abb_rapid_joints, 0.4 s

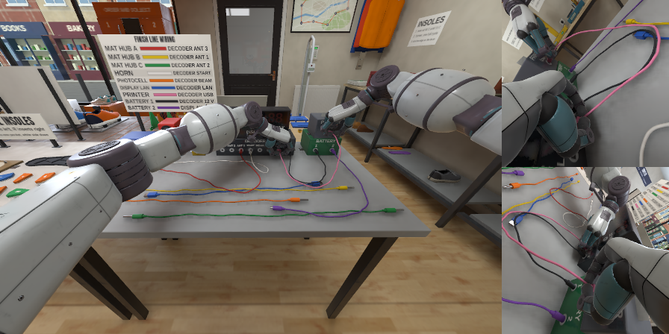R joints 130 43 -84 53 122 -75 -86, 953 -350 118, 31 2 -95, 2 100 3, 0, tips 26 48 131, 28 65 133, 8 55 79. L joints 120 14 -80 60 105 -51 -57, 952 -135 26, 30 -14 -94, -2 99 -15, 0, tips 27 -47 131, 29 -67 134, 9 -56 79. Torso joints 279. Base. Head 0 33. Camera 261 0 399, 84 0 -54, 0 -100 0
T_ROB_R: MoveAbsJ [129.9,43.2,-83.8,53.5,122.5,-75.5,-86.1], vmax, fine, tool0;
T_ROB_R: g_MoveTo 0.0;
T_ROB_R: Set_thumb [26.1,47.6,130.6];
T_ROB_R: Set_index [28.1,65.4,132.9];
T_ROB_R: Set_middle [8.4,55.5,79.0];
T_ROB_L: MoveAbsJ [120.2,14.3,-80.1,59.8,105.3,-51.4,-56.5], vmax, fine, tool0;
T_ROB_L: g_MoveTo 0.0;
T_ROB_L: Set_thumb [26.6,-47.2,130.9];
T_ROB_L: Set_index [28.9,-67.4,134.0];
T_ROB_L: Set_middle [8.8,-56.1,78.7];
Set_torso [278.5];
Set_base [0.0,0.0,0.0];
Set_head [0.0,33.1];

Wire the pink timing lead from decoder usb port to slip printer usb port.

T_ROB_R: MoveAbsJ [130.4,42.5,-85.3,52.2,123.6,-75.2,-86.5], vmax, fine, tool0;
T_ROB_R: Set_thumb [26.6,61.3,124.5];
T_ROB_R: Set_index [30.8,53.3,126.0];
T_ROB_R: Set_middle [8.4,55.2,79.3];
T_ROB_L: MoveAbsJ [120.0,14.0,-79.7,58.7,105.5,-51.7,-57.2], vmax, fine, tool0;
T_ROB_L: g_MoveTo 0.6;
T_ROB_L: Set_thumb [26.6,-61.6,124.1];
T_ROB_L: Set_index [30.0,-54.3,125.8];
T_ROB_L: Set_middle [8.8,-56.2,78.7];
Set_base [0.6,-0.1,0.0];
